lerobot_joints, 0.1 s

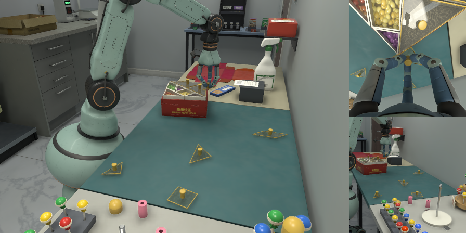R joints -19 2 105 -4 61 7, 388 128 147, 1 0 -100, 97 23 1, 8, tips 0 -12 146, 12 7 146, -9 5 146. Torso joints 167. Base. Camera 194 -974 537, 4 90 -44, 100 -5 0
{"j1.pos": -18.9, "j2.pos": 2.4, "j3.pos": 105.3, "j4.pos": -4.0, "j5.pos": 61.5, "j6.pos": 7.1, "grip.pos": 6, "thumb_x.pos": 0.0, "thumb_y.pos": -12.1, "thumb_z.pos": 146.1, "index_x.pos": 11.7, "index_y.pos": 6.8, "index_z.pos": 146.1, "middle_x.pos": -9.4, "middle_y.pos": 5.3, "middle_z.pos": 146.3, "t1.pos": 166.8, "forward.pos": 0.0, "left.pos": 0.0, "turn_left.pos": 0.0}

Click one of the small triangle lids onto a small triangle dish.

{"j1.pos": -20.0, "j2.pos": -1.5, "j3.pos": 110.6, "j4.pos": -4.4, "j5.pos": 60.3, "j6.pos": 29.4, "grip.pos": 0, "thumb_x.pos": 0.0, "thumb_y.pos": -0.6, "thumb_z.pos": 140.1, "index_x.pos": -3.3, "index_y.pos": -2.2, "index_z.pos": 137.1, "middle_x.pos": 6.1, "middle_y.pos": -3.7, "middle_z.pos": 136.8, "t1.pos": 166.9, "forward.pos": 0.0, "left.pos": 0.0, "turn_left.pos": 0.0}
